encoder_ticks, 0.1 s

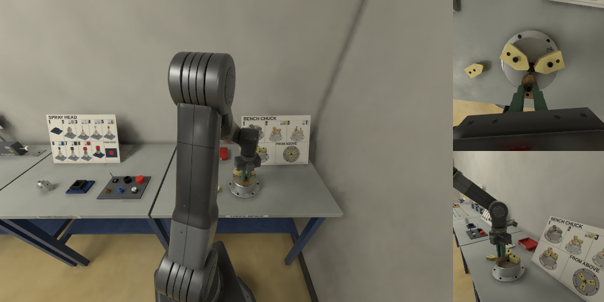R joints 40 32 97 0 51 150, 350 -333 971, 0 0 -100, -18 -98 0, 16. Torso joints 489. Base. Camera -90 -36 1543, 72 -32 -62, -40 -92 0
2507,2413,3149,2044,2629,3757,16,489,0,0,2048

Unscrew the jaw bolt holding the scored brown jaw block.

2507,2413,3149,2044,2630,3757,0,489,0,0,2048
